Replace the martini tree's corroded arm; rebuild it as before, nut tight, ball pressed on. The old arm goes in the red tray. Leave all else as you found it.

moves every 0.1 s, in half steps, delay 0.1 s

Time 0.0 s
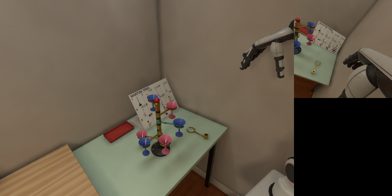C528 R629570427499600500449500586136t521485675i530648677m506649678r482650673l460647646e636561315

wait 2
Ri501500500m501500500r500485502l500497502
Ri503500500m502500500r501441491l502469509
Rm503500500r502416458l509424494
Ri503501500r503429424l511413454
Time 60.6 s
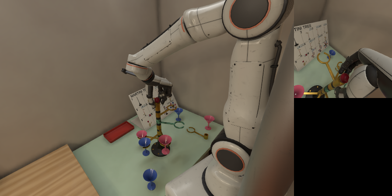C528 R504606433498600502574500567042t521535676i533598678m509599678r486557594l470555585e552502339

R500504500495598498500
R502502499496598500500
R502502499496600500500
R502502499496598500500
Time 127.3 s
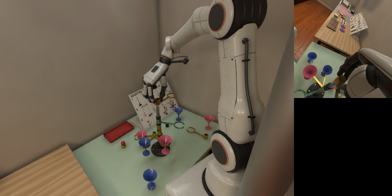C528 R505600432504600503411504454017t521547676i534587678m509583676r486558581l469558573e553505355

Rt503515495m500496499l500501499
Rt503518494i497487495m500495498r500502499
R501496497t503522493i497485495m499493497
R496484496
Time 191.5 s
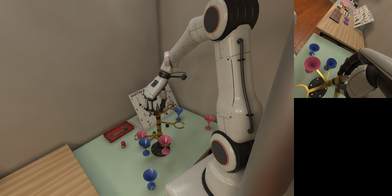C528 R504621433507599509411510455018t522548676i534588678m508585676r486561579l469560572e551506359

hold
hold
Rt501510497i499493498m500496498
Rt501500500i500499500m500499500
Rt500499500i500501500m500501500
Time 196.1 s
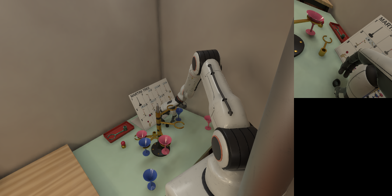C528 R521683490496600501403495522040t521536677i533597678m509597678r486557594l470556584e558550411

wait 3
R501514497
R504528498
R504532498
R502522499
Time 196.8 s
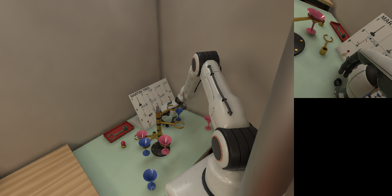C528 R521687490496600501403496522040t521536677i533597678m509597678r486557594l470556584e558553412

hold
R499502498
hold
hold
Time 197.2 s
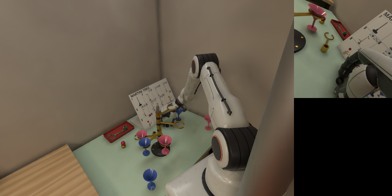C528 R522690490496600501403496522040t522536677i533597678m509597678r486557594l470556584e558555413

Rt500506500i500494500m500494500
Rt500511500i500489500m500488500
Rt500512500i500487500m500488500
Rt500512500i500494500m500494500
Rt500505500i500495500m500495500
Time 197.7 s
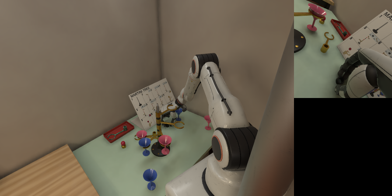C528 R522689490496600501403496522023t522543677i533587678m509587678r486557594l470556584e558555413

Rt500503498i500498499m500498499
Rt500506497i499496498m500496498r500501497l500500498
Rt500510496i499495498m500496497r500500496l501500496
R501490497i499496499r500500496
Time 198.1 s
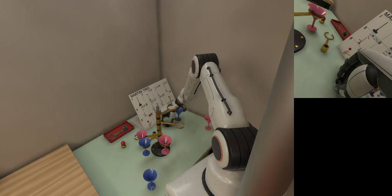C528 R522690490496600501403496522020t522544677i534585678m509584678r486557593l470556584e558555413

R501472497r500500496l501501496
R498444496500504500500i499495499m500496499r500500496l501501496
R496418493500508500500r500501496
R496400491500518500500r500501496l500501497
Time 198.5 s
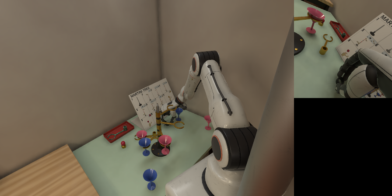C528 R522684490496600501403496523018t522545676i533585678m509585678r486557587l470557579e558550411

R496396487500528500500m500495498r500501496l500501497
R495396480498534501500
R495398480497536499500t501509498r499501497l500501497
R495396480499536498500
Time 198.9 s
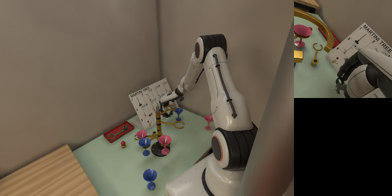C528 R521662487496600502409495541018t522545676i533585678m509585678r486558583l470558575e558532399

R493396481500536500500
R493398481500536500500r500502498l500501499
R494396483499536498500
R493398481499534498500
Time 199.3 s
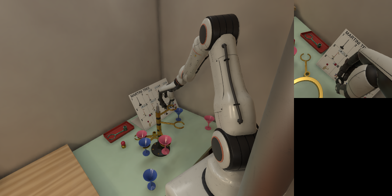C528 R520640483496600503424495565018t522545676i533585678m509584678r486559581l469559573e556516381

R493400481499534498500
R494402483499534498500
R495404485499534498500
R496410482499532498500
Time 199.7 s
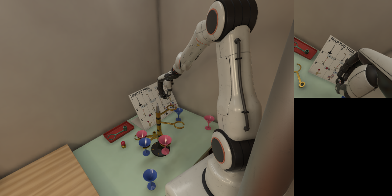C528 R518619479497600504445495583018t522545676i533585678m509584678r486560580l469560572e555507362

R494416478499530498500
R491426473499530498500
R488440461499532498500
R484452450499532498500
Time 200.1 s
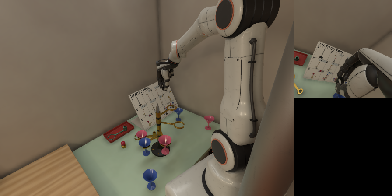C528 R517601474498600504466496594018t522545676i533585678m509584678r486560580l469560572e555503348

R479468439498530496500
R475482427496532497500
R474494419496532497500
R473504413499534498500
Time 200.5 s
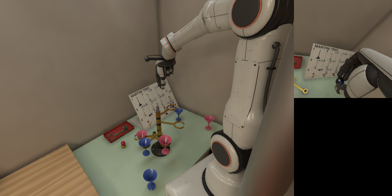C528 R513594461499600504491496600018t522545676i533585678m509584678r486560580l469560572e558502334

R470514408499536498500
R471524410496536497500
R474530419496532497500
R480528436496524497500
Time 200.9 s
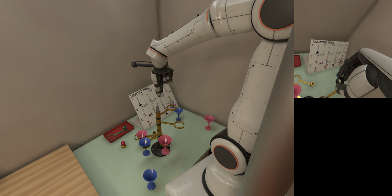C528 R508596442499600505518495598018t522545676i533585678m509584678r486560580l469560572e564502325

R486522458496516497500
R494510483
R500504496496502500500
hold
